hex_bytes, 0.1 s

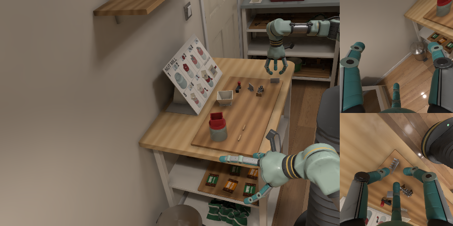R 402 895 1478, 0 100 0, -22 0 -97, 36, tips 0 -26 147, 23 13 146, -23 13 146. L 86 704 637, -69 52 50, 63 9 77, 142, tips 0 82 147, 71 -41 147, -71 -41 147. Base. Camera 986, -11 58 81, 98 18 0

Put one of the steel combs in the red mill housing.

7F37FF8687FF8037E3C7C8008388087CB7E98048337F0801800800800800800800000800800800800800800800800800800800800
